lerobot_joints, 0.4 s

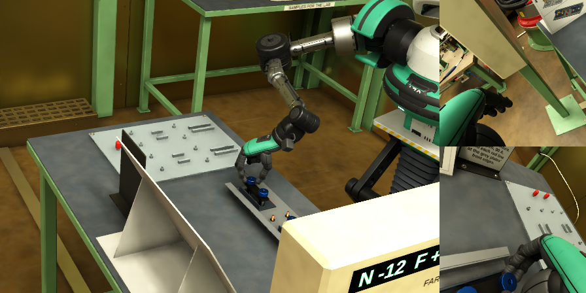R joints 69 42 -84 109 36 -105 118, 473 -183 41, -1 -1 -100, 59 -81 0, 17, tips 14 31 123, 23 64 125, 6 62 124, -10 43 56, -22 42 51. L joints -4 46 51 123 63 -102 -4, 351 480 230, 0 0 -100, -100 0 0, 96, tips 15 12 123, 21 -106 124, 4 -106 125, -13 -107 122, -28 -104 102. Torso joints 283. Base. Camera 1611 939 1018, -58 -65 -49, -78 62 11
{"right_j1.pos": 68.6, "right_j2.pos": 41.9, "right_j3.pos": -83.9, "right_j4.pos": 108.9, "right_j5.pos": 35.9, "right_j6.pos": -104.5, "right_j7.pos": 117.8, "right_grip.pos": 18, "right_thumb_x.pos": 13.7, "right_thumb_y.pos": 30.9, "right_thumb_z.pos": 123.5, "right_index_x.pos": 22.9, "right_index_y.pos": 64.1, "right_index_z.pos": 124.9, "right_middle_x.pos": 6.2, "right_middle_y.pos": 61.7, "right_middle_z.pos": 123.7, "right_ring_x.pos": -10.3, "right_ring_y.pos": 43.1, "right_ring_z.pos": 55.5, "right_little_x.pos": -22.1, "right_little_y.pos": 41.7, "right_little_z.pos": 50.6, "left_j1.pos": -3.7, "left_j2.pos": 45.6, "left_j3.pos": 50.9, "left_j4.pos": 122.5, "left_j5.pos": 62.9, "left_j6.pos": -102.1, "left_j7.pos": -4.3, "left_grip.pos": 100, "left_thumb_x.pos": 15.0, "left_thumb_y.pos": 12.0, "left_thumb_z.pos": 123.1, "left_index_x.pos": 21.1, "left_index_y.pos": -105.6, "left_index_z.pos": 124.2, "left_middle_x.pos": 4.0, "left_middle_y.pos": -106.2, "left_middle_z.pos": 125.3, "left_ring_x.pos": -12.6, "left_ring_y.pos": -106.9, "left_ring_z.pos": 121.5, "left_little_x.pos": -28.1, "left_little_y.pos": -104.4, "left_little_z.pos": 102.2, "t1.pos": 283.0, "forward.pos": 0.0, "left.pos": 0.0, "turn_left.pos": 0.0}

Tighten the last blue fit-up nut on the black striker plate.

{"right_j1.pos": 70.8, "right_j2.pos": 51.7, "right_j3.pos": -88.0, "right_j4.pos": 116.6, "right_j5.pos": 32.2, "right_j6.pos": -85.3, "right_j7.pos": 97.5, "right_grip.pos": 20, "right_thumb_x.pos": 13.6, "right_thumb_y.pos": 29.0, "right_thumb_z.pos": 123.6, "right_index_x.pos": 23.1, "right_index_y.pos": 66.1, "right_index_z.pos": 124.9, "right_middle_x.pos": 6.2, "right_middle_y.pos": 63.5, "right_middle_z.pos": 123.7, "right_ring_x.pos": -10.4, "right_ring_y.pos": 43.3, "right_ring_z.pos": 55.1, "right_little_x.pos": -21.6, "right_little_y.pos": 41.7, "right_little_z.pos": 51.0, "left_j1.pos": -3.8, "left_j2.pos": 45.5, "left_j3.pos": 50.8, "left_j4.pos": 122.5, "left_j5.pos": 62.8, "left_j6.pos": -102.0, "left_j7.pos": -4.4, "left_grip.pos": 100, "left_thumb_x.pos": 15.0, "left_thumb_y.pos": 12.0, "left_thumb_z.pos": 123.1, "left_index_x.pos": 21.1, "left_index_y.pos": -105.6, "left_index_z.pos": 124.2, "left_middle_x.pos": 4.0, "left_middle_y.pos": -106.2, "left_middle_z.pos": 125.3, "left_ring_x.pos": -12.6, "left_ring_y.pos": -106.9, "left_ring_z.pos": 121.5, "left_little_x.pos": -28.1, "left_little_y.pos": -104.4, "left_little_z.pos": 102.2, "t1.pos": 283.7, "forward.pos": 0.1, "left.pos": 0.1, "turn_left.pos": 0.0}
